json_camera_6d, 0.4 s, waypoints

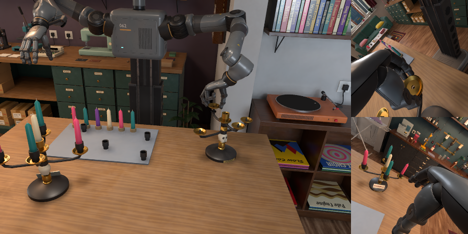R -544 -236 1120, 8 95 29, -18 30 -94, 96, tips 17 -13 122, 29 106 123, 6 107 125, -18 107 121. L 168 -59 1226, -5 88 47, 89 25 -38, 46, tips 16 -10 124, 26 -72 125, 6 -74 125, -13 -41 58. Camera 1557, 3 -90 -44
{"right": {"position": [-0.544, -0.236, 1.120], "rotation": [0.981, -0.024, -0.192, -0.176, 0.298, -0.938], "gripper": 0.096, "thumb": [0.017, -0.013, 0.122], "index": [0.029, 0.106, 0.123], "middle": [0.006, 0.107, 0.125], "ring": [-0.018, 0.107, 0.121]}, "left": {"position": [0.168, -0.059, 1.226], "rotation": [0.454, -0.398, 0.797, 0.890, 0.248, -0.383], "gripper": 0.046, "thumb": [0.016, -0.010, 0.124], "index": [0.026, -0.072, 0.125], "middle": [0.006, -0.074, 0.125], "ring": [-0.013, -0.041, 0.058]}}

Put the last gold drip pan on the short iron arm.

{"right": {"position": [-0.544, -0.236, 1.120], "rotation": [0.981, -0.023, -0.192, -0.176, 0.298, -0.938], "gripper": 0.096, "thumb": [0.017, -0.013, 0.122], "index": [0.029, 0.106, 0.124], "middle": [0.006, 0.107, 0.125], "ring": [-0.018, 0.107, 0.121]}, "left": {"position": [0.168, -0.054, 1.228], "rotation": [0.454, -0.398, 0.797, 0.890, 0.248, -0.383], "gripper": 0.031, "thumb": [0.017, -0.018, 0.123], "index": [0.026, -0.068, 0.124], "middle": [0.006, -0.070, 0.124], "ring": [-0.013, -0.041, 0.058]}}
